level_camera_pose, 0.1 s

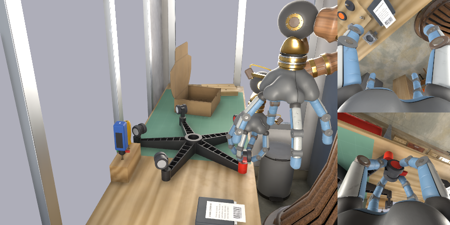R 281 618 1051, -15 99 -5, -56 -12 -82, 52, tips 0 -37 178, 36 0 178, -2 35 178, -36 1 177. L 275 364 696, 0 100 0, 5 0 100, 195, tips 0 110 179, 110 0 179, 0 -110 179, -110 0 179. Base. Camera 1491, -1 39 92, 100 2 0
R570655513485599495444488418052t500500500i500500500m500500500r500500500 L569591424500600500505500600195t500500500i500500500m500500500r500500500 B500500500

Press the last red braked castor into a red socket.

R570651513485599495444488418054t500499499i501500499m500502499r499500499
